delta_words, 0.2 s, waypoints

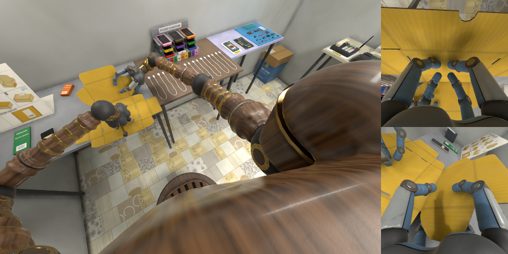R -452 606 630, -79 38 -47, -43 20 88, 60, tips 0 -40 179, 39 0 179, 0 40 179, -40 0 179. L -411 648 427, -25 86 45, -32 37 -87, 29, tips 0 24 178, 25 0 179, 0 -25 179, -25 0 179. Base. Head -26 61. Camera 1497, 0 87 49, 100 0 0

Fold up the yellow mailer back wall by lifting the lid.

R left 1 up 10 near 3 tipaway 1 tipleft 1 close 1t500499500i500500500m500499499r500499500 L left 1 down 14 away 1 tipaway 0 open 17t500516506i521503507m501500499r500500500 B500500500
